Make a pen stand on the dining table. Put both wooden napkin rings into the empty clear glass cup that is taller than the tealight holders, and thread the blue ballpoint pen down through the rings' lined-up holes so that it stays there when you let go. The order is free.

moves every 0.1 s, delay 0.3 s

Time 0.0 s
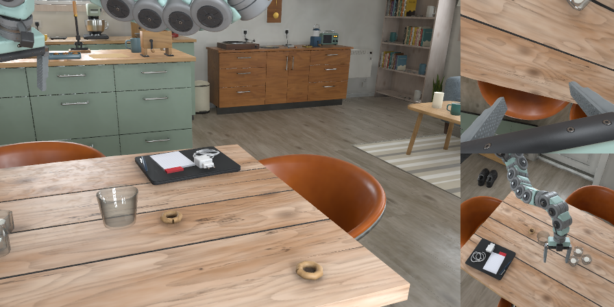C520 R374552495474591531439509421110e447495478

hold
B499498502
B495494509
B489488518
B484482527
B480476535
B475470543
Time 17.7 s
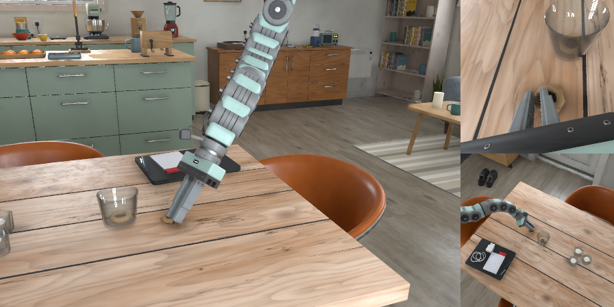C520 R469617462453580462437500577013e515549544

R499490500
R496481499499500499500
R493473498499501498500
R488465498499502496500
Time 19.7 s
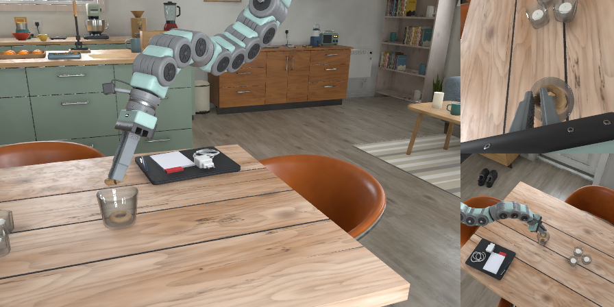C520 R438591460469586459445519582013e488533538

R500516500
R500526500
R501533501
R502532502
R502526502
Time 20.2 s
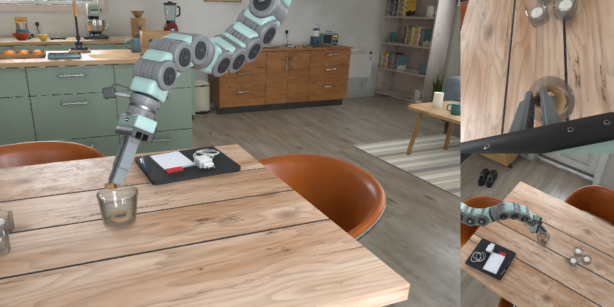C520 R438595460469586459445519581013e489534538

R501518501
R501510500500500500510
R501505502500500500504
hold
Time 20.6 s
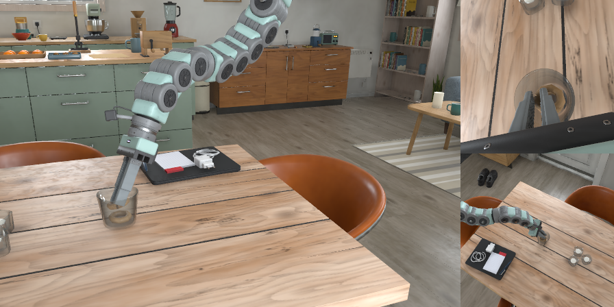C520 R438608460469586459445519582013e491538537

hold
hold
hold
R500501500
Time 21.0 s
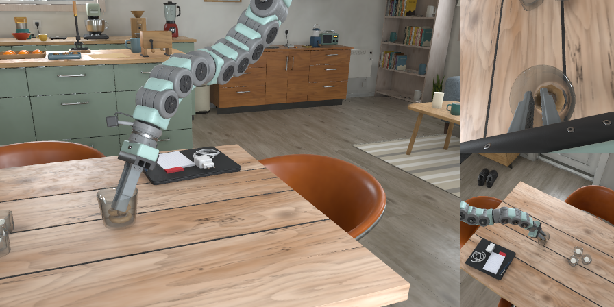C520 R439610460469586459445519582019e491539537

hold
hold
hold
R500495500
R500489500
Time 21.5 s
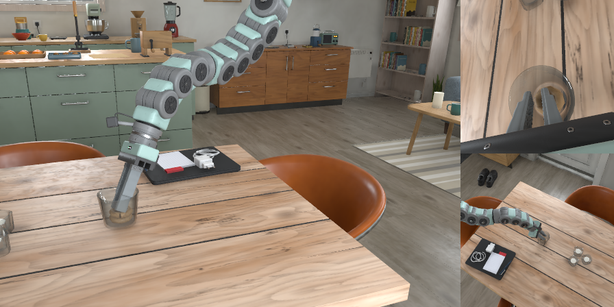C520 R439610460469586459445519582017e491539537

R500480501
R500474503500502499511
R498473510500505496500e491489509
R496478519500510493500e488489512
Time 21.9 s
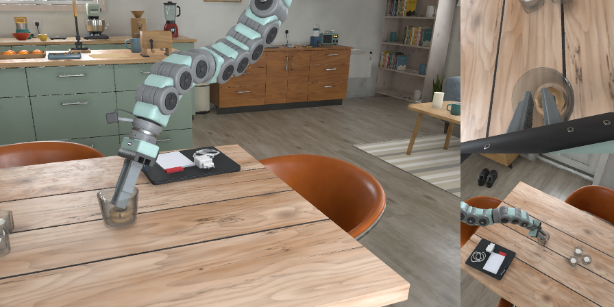C520 R439607460469586459445519582017e491539537

R493487532499515489500e489495519
R493497543498520485500e491500524
R491503549498524484500e492501527
R491506553499525483500e492502527
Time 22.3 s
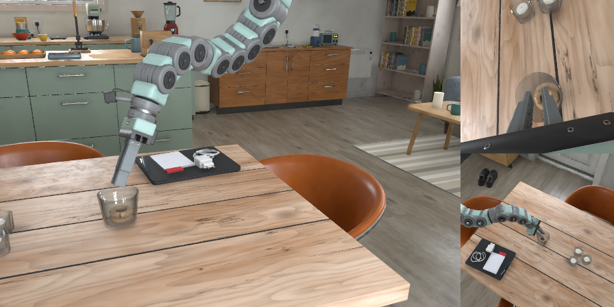C520 R438597467470587462456523587021e488535542

R493507554498525482500e492503528
R493506554498525482500
R494506553498526482500
R494506553498526482500
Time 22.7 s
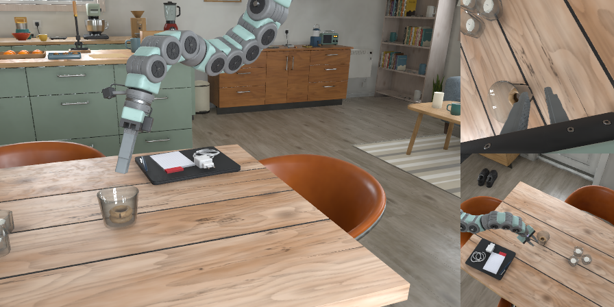C520 R435598488479592467494532594028e486536553

R495506553499525482500
R496505554499525482500
R497504553498526482500
R499505553498526482500
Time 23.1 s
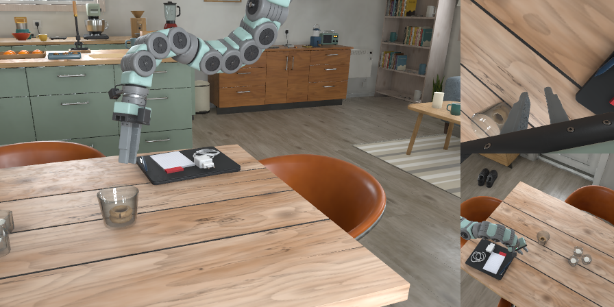C520 R433600511491595469538532587028e483537565

R499505553498525482500e488498536
R501505552498524482500e487494544
R501504548499523484500e488492543
R501502539499519486500e491491537
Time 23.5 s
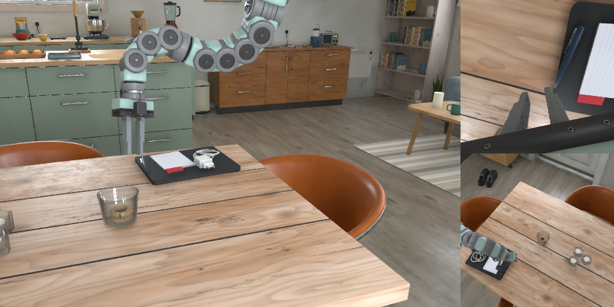C520 R433602533503594466574521564028e481537578

R501502528499514490500e494493526
R500500518500509494500e497495516
R501500508
hold
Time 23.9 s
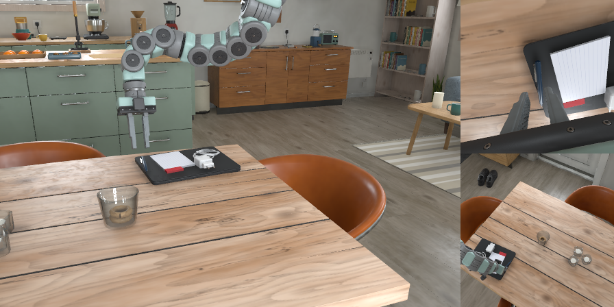C520 R434604552513591461593503538028e477535595

R500500499500500500500
hold
R500501500
R500505498500501500500
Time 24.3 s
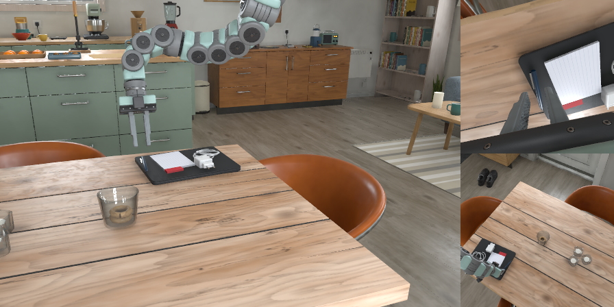C520 R434604555514591460595500533028e476534600

R501511496500502500500
R503516494500503500500
R502518494500504500500
R501516496
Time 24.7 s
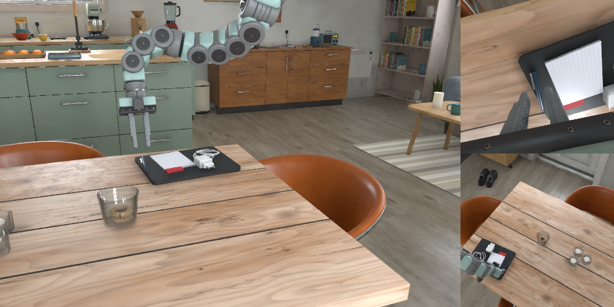C520 R434605554514591460595500532028e476534599

R501513499500501501500
R501510501
R500507500
R499503500
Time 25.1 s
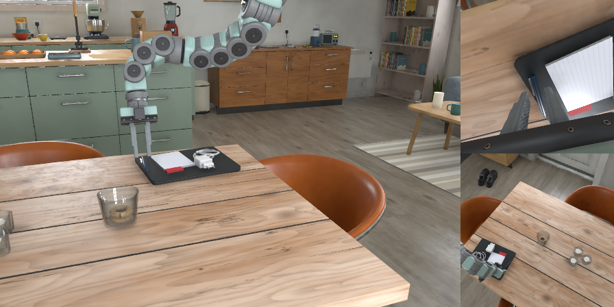C520 R435613552513590459596499528028e477537597

hold
R500500501500500500495
R500500500
hold
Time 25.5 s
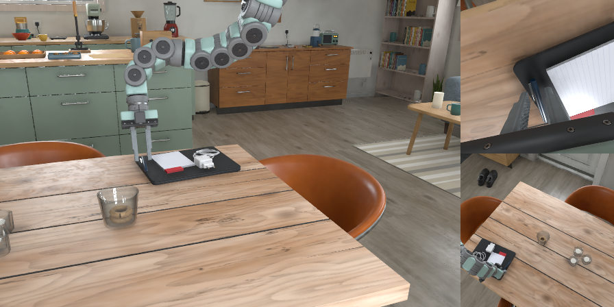C520 R435615552512591459596500528028e478538596

hold
R500500500500500500495
hold
R500500500500500500495
hold
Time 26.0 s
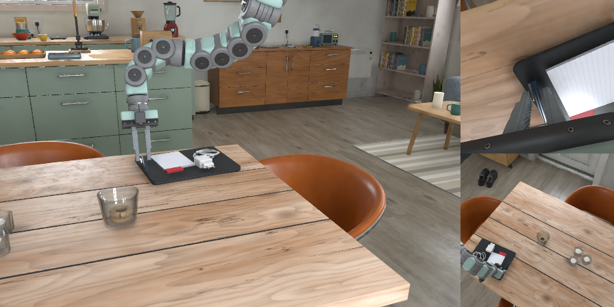C520 R435615552512591459596500528023e478538596

R500500500500500500496
hold
R500500500500500500496
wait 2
R500495500
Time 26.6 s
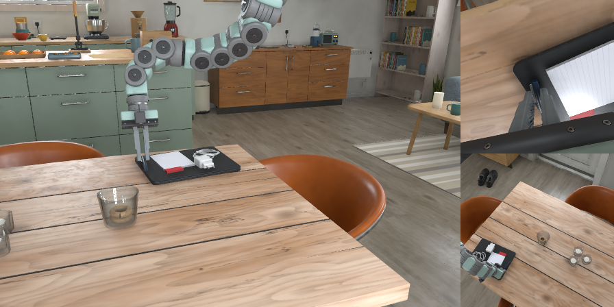C520 R435615552512591459596500528013e478538596

R500489499501499501500
R499481495501497503500
R499473489501494505500
R498468481503488509500
R497465474505483513500e498483490
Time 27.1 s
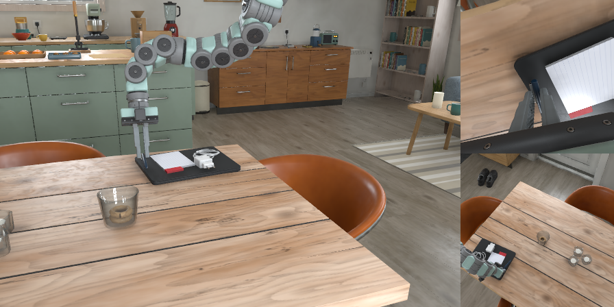C520 R435612552511591460596501529013e479538597

R495464467506479516500e496479488
R494464462506477518500e495480483
R494466459506476520500
R495469458506476520500
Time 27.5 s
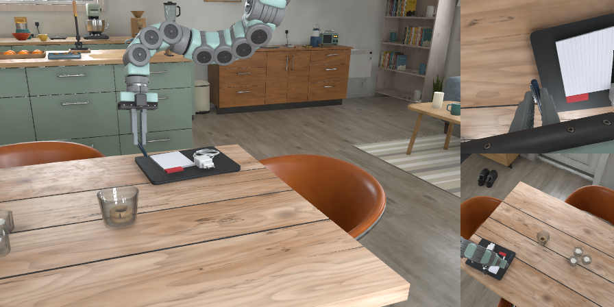C520 R433598543503595468587514547013e479533594

R496475455506476520500
R496483453506476519500
R497490450506476520500
R499495448507477520500
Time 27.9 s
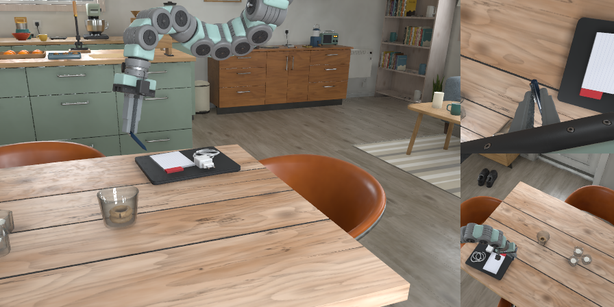C520 R431584526485596475559529575013e478525586

R500497447506477521500
R500497446506476521500
R502497447506476520500
R501494446506477521500
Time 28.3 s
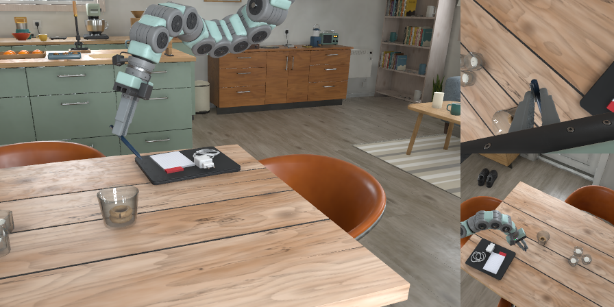C520 R429580505466591477520531593013e478522572

R502492445506476521500
R503491447506477520500
R503490452505479518500
R503491459504482516500
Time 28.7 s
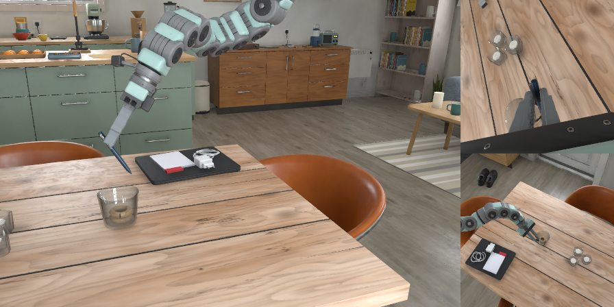C520 R429579482450581471478521595013e481522558

R501493471503487512500
R501495481502492508500
R500498492501496504500
hold
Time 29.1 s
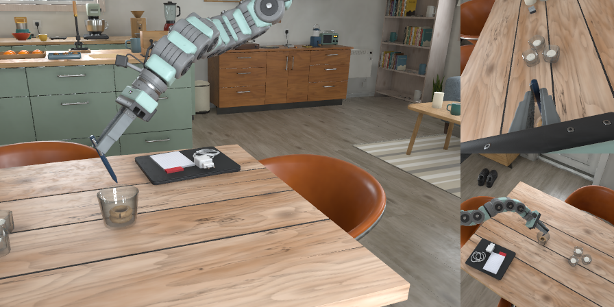C520 R430575462441571461448504586013e485522546

R500501501
hold
hold
hold
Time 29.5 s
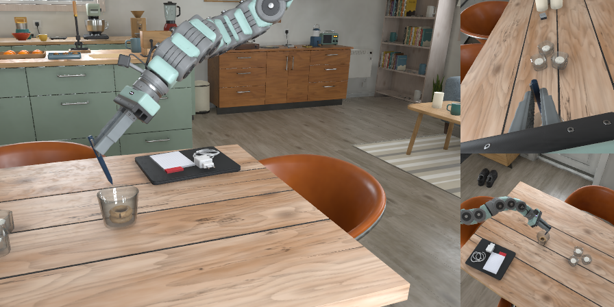C520 R430574459439568459444500583013e486522544

R501507501
R503515502
R506524504499500501500
R507528504498500502500
R507530505
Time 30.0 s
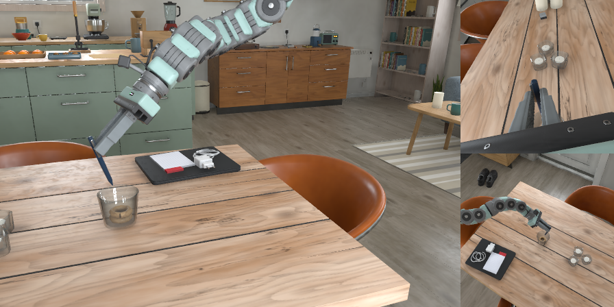C520 R430575459439568459444500583013e486523544

R505527504
R502521502502500498500
R501517499503500496500
R498514498505500493500
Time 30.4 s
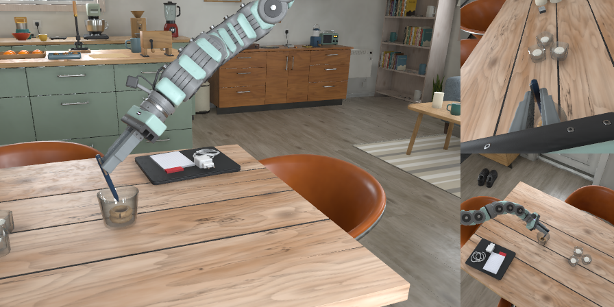C520 R433587460438567458444501583013e490530545

R496513500507500492500
R496508498506500492500
R498505497504500494515
R498503500502500497500
